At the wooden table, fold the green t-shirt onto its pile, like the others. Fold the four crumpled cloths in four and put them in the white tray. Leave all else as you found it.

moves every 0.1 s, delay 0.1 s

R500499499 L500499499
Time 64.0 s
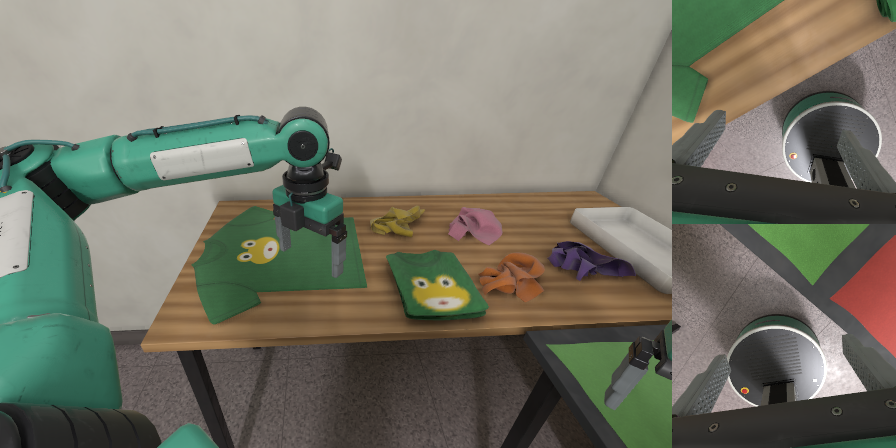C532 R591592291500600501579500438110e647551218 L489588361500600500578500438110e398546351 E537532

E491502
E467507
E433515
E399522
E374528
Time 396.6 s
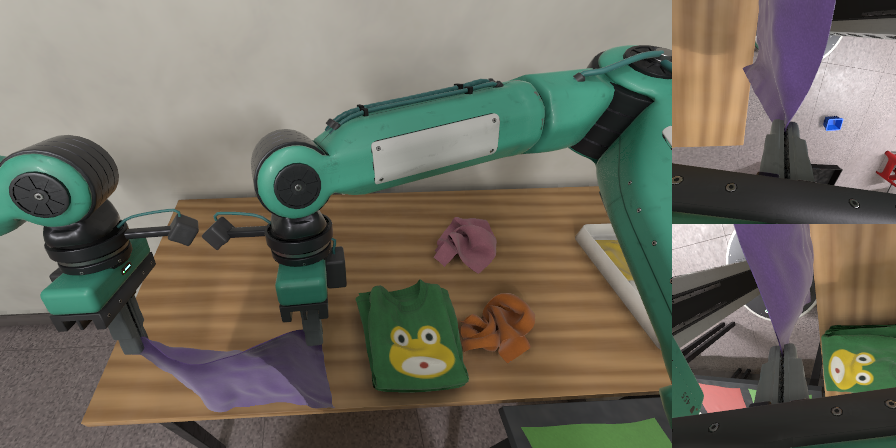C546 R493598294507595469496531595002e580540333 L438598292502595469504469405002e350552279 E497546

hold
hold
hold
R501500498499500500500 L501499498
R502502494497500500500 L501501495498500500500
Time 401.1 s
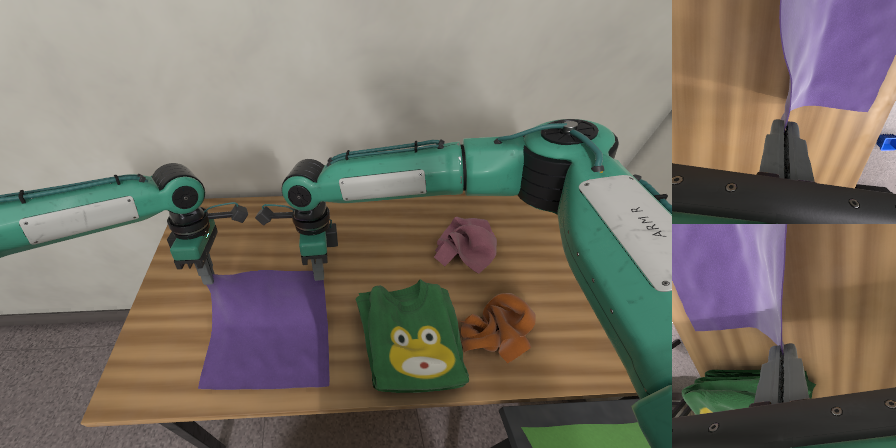C546 R492641350507598483496517598002e575562335 L435641348501599483504483402002e365569298 E497546

R500500516505500500500 L500500516505500500500e505497506
R500500511505500500500 L500499511505500501500e503496504
R500499508504500500500 L500498507504500501500
R501498503503500501500 L501499503503500500500
hold
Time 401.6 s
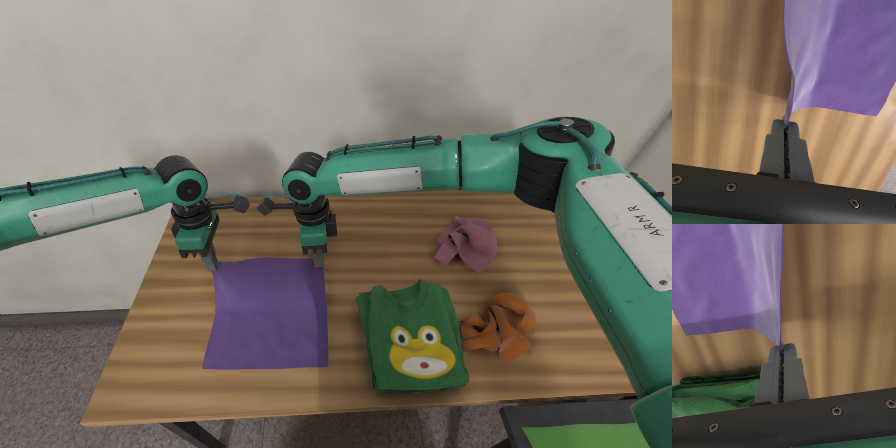C546 R491641357506599491496510599002e574561335 L434641355501600490504490401002e365568299 E497546

L501499499
hold
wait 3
R501499496502500500500 L501498496502500500500
R501499492504500500500 L501498492504500500500
R502498487505500500500 L501498487505500501500
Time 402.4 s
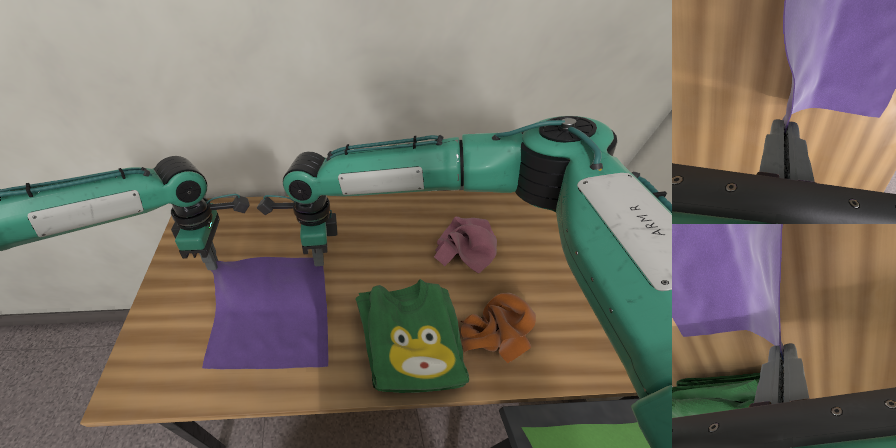C546 R492641357506600493496507600002e575560335 L434641354501600493504493400002e364568298 E497546

R502497483505500500500 L502497483505500501500
R502497479505500500500 L502497480505500500500
R502498477505500500500e504493500 L502498478505500500500
R502498476505500500500e503494500 L501498477504500500500
R502498477505500501500e502496500 L502498477504500500500
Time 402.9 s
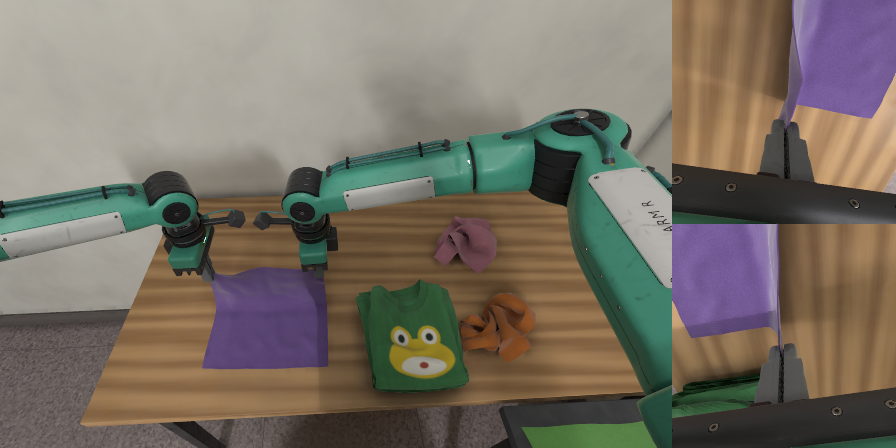C546 R492640347506600502496498600002e577557335 L435640345501600502504502400002e359567292 E497546

R502501477506500501500e500496500 L502501478506500500500
R502504477507500501500 L502504478508500501500
R502508476509500500500 L501508477509500501500
R502511476509500500500 L501511477509500501500
R502513476509500500500 L502514477509500500500
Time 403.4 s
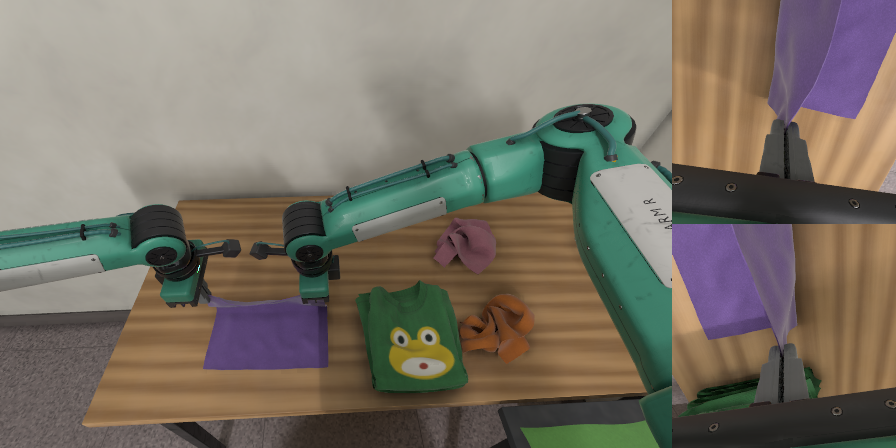C546 R492644335505599515496485599002e576558335 L435644334500599515504515401002e353570284 E497546

R502514477509500501500 L502515478509500500500
R502515479509500501500 L502515480509500501500
R502515481509500501500 L502514482509500501500
R502514484508500500500 L502513484508500500500
R502513486507500500500e488509501 L501513485507500500500
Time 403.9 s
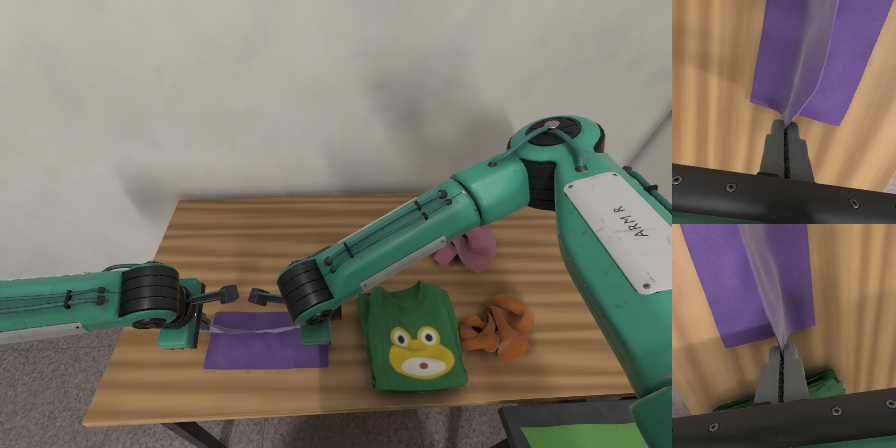C546 R493652325504595531497469595002e570563335 L435652324499595531504531405002e351576278 E497546

R502514487506500500500e486510500 L501514487506500501500
R502515487506500500500 L501515487506500501500
R502515488505500500500 L501515488506500500500
R501515488505499501500 L501515489506500500500
R501513490506499500500 L501513491505500501500
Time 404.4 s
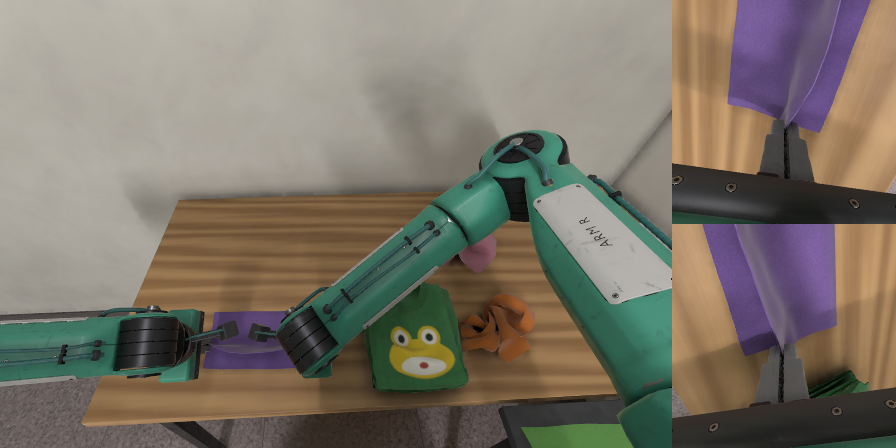C546 R493659319504591540496460591002e564569335 L435659318499591541504541409002e350581274 E497546

R501511492506500500500 L502511492506500501500
R501508494506500500500 L501508494506500500500
R501504496506500501500 L501505495506500500500e500504498
R501501497504500501500
hold
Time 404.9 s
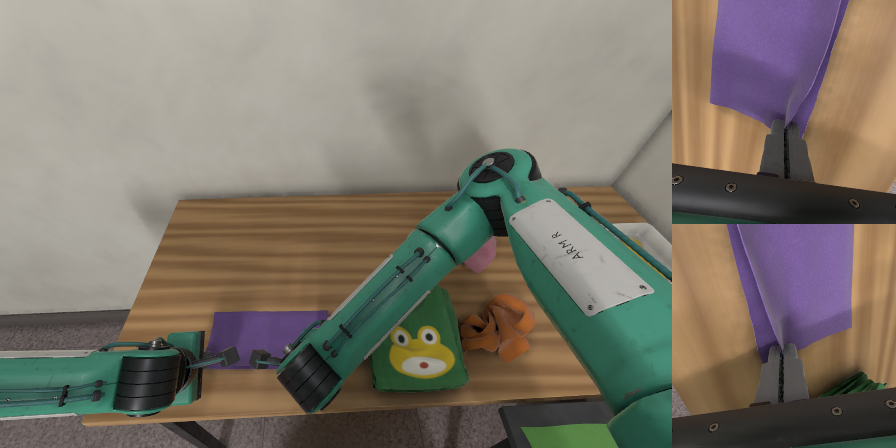C546 R493664316503587550496451587002e559574335 L436664315499587550504550413002e351585273 E497546

hold
hold
hold
R501499499500500500510 L500499499500500500510
R501500499500500500508 L501499499500500500508
L501499499
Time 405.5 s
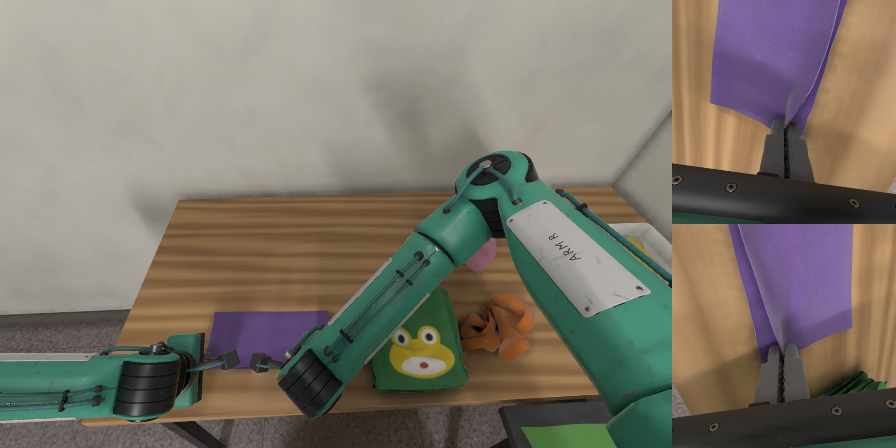C546 R493664316503587550496450587011e559574335 L435664315499587550504550413011e350585273 E497546

R501500499500500500497
R501499499
R501499499500500500506
hold
hold
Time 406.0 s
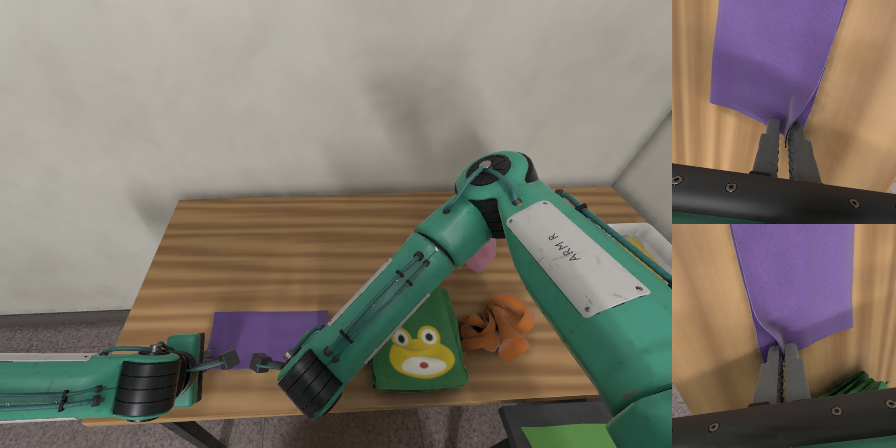C546 R493664315503587550496450587009e559574335 L436664315499587550504550413010e350585273 E497546

hold
hold
R501499499501500500509 L501499499500500501508
L501499498
R501498496500500500500 L500498496499500500510
R501494494499500500500 L499495494496500500500
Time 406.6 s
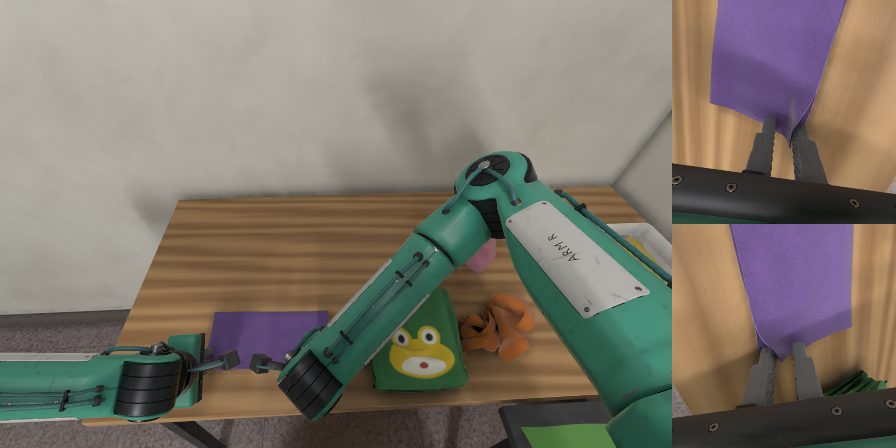C546 R494664315504586550496450586018e559574335 L436664314498587550504550413020e350585273 E497546

R501489491498500500503 L499490492495500500500
R502484489 L499486490494500499500
R503482489498500500500e501488502 L497483491494500499500
R502481490 L496482493493500500500
R501482494497504502504 L495482495494501498504
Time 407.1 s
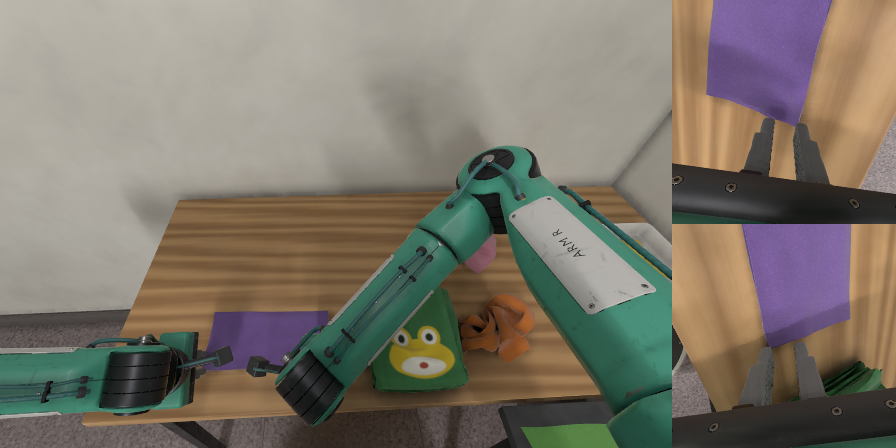C546 R494657311504588548496453588021e559570335 L434658310499591541504541409020e348579271 E497546

R500484498495510504500 L494484499494502494500
R499484501494515506503 L493483502495502492500
R498483502494517506500 L492482505495502491500
R497483504494517506503 L491482507495503490504
R496483505494517507500 L490482509495503490500
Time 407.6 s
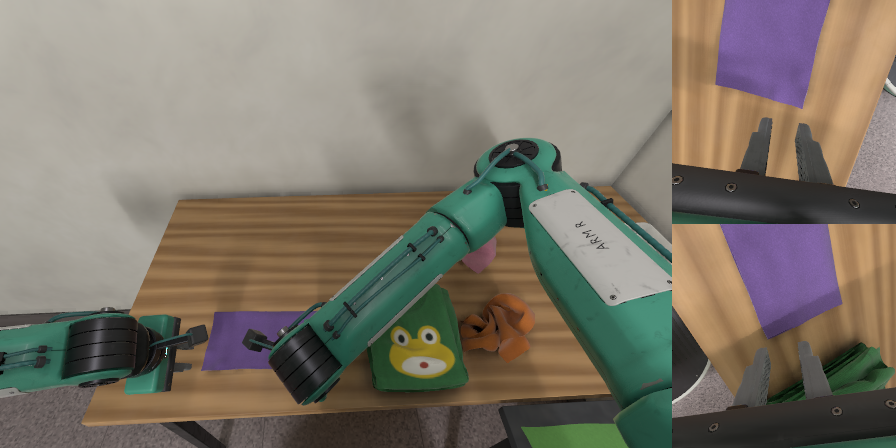C546 R493648311505592538519461590031e566569335 L430649311511595531505530405028e342569258 E497546

R494483506493517507503 L489482510495502490500
R494484507493517507500 L489482511495502490500
R493486507494516507503e510500499 L490483511495503490504
R493488507494516506500e507501499 L491484511495503491500
R492490507494517506503e507504499 L491485512496501490500
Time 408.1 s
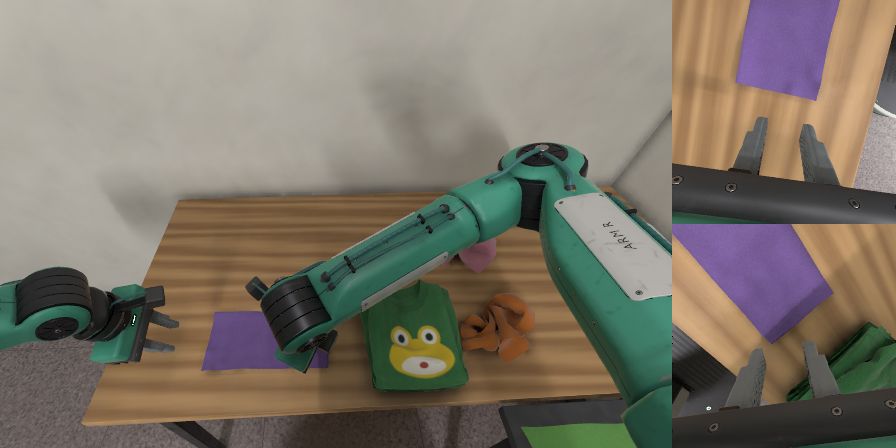C546 R490640314503597526550476583037e572570335 L424641317529593520504520402032e339564249 E497546

R492494506493517507500e508508498 L491486512497499489500
R492496506494517506500 L491486513498498488500
R490498506496517504500 L491486515499498488500
R487499507497518502500 L491486517499498488500
R484500508496519501500 L490486519498497488500
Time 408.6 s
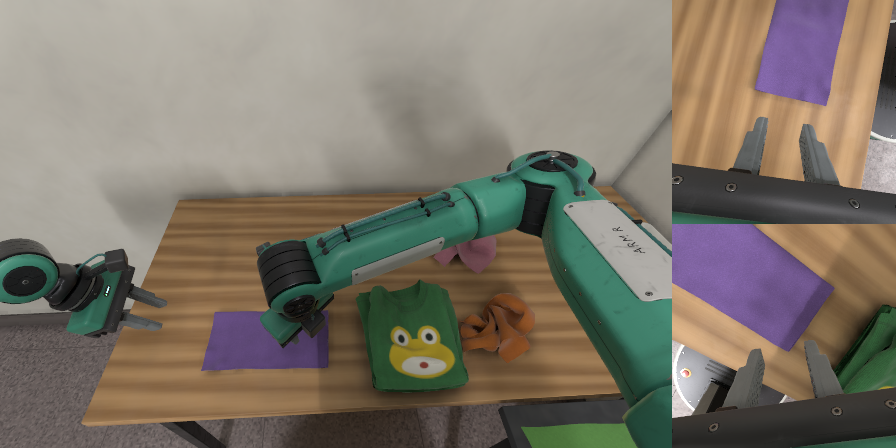C546 R484638318500599515575490565040e572574334 L419633324548586517509514401032e338562244 E497546

R482500508496519501500 L491486519498497488500
R481499508497518502500 L492487519499498488500
R481499508497518502500 L492487518499498488500
R481499508497519502500 L492488517499497488500
R483499507497519502500 L494490515499497488500
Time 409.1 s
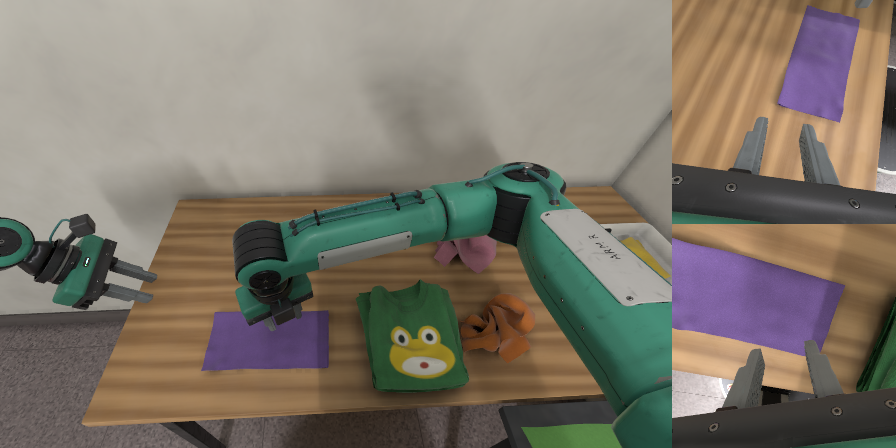C546 R475638323502600508593495536040e564579334 L414627335565574516516508402032e338562245 E497546

R485499506496518502500e487505499 L495491513499498488500
R488500504496518501503 L497493510498498488500
R492499503497519501500 L498495507498498487500
R496499501498515501500 L499497503499498490500e500500503
R499499500499507501500
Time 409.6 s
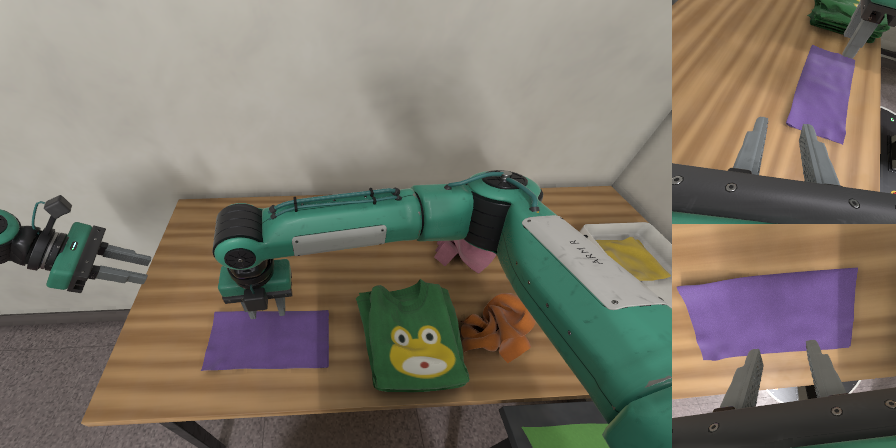C546 R468638326501600500600499503043e560581333 L412623341579558517521500402032e339564247 E497546

hold
hold
hold
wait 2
R500504499
R499511499
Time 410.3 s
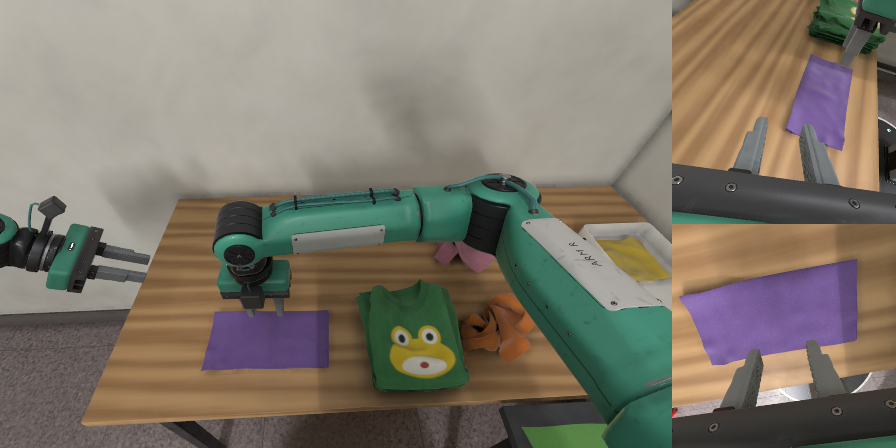C546 R468638326501600500600499500043e560582333 L412623341580557517521500402032e339563247 E497546

R498520499
R497526499
R497530499
R497531499
R498529499500499501500e495513495
